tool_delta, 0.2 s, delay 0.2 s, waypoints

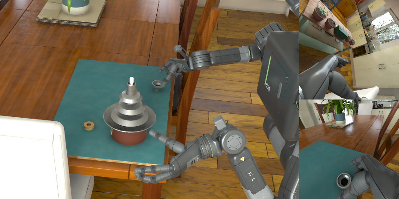R 127 1114 1849, -61 79 -6, -11 0 99, 65, tips 15 -8 124, 15 101 125, 6 44 74, -10 40 66, -21 39 59. L 45 826 992, -95 1 31, 28 -40 87, 96, tips 15 12 123, 21 -106 124, 4 -106 125, -13 -107 122, -28 -104 102. Base. Camera 1958, 4 55 83, 100 -6 0

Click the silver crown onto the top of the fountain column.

R501500502500500500501t501500499i500500500m500500500r500500500l500500499 L500500500500500500500 B500500500
